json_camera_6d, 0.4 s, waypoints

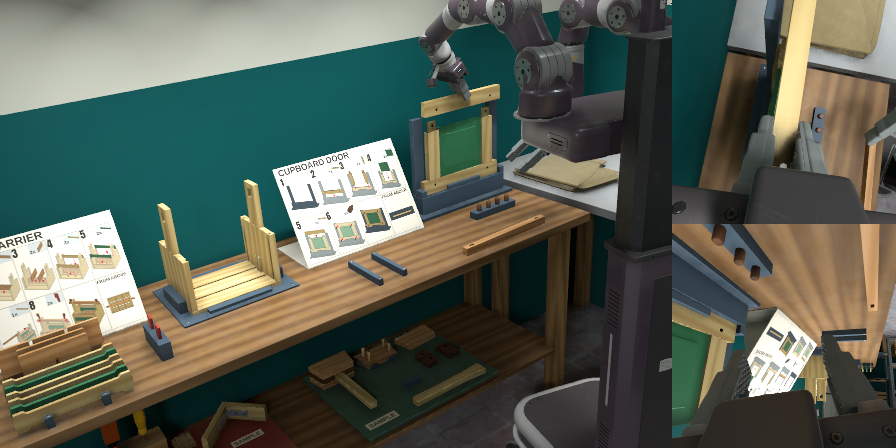R 548 -186 2008, -67 70 24, 27 53 -80, 66. L 402 -410 2104, 52 62 59, 55 28 -78, 20. Base. Camera 832, -9 -92 -38
{"right": {"position": [0.548, -0.186, 2.008], "rotation": [0.690, 0.474, 0.548, 0.269, 0.534, -0.802], "gripper": 0.066}, "left": {"position": [0.402, -0.410, 2.104], "rotation": [0.651, -0.734, 0.192, 0.551, 0.284, -0.785], "gripper": 0.020}, "base": [0.000, 0.000, 0.000]}

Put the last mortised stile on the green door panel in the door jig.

{"right": {"position": [0.548, -0.186, 2.009], "rotation": [0.689, 0.474, 0.548, 0.270, 0.534, -0.801], "gripper": 0.066}, "left": {"position": [0.402, -0.407, 2.106], "rotation": [0.652, -0.734, 0.192, 0.550, 0.282, -0.786], "gripper": 0.000}, "base": [0.000, 0.000, 0.000]}
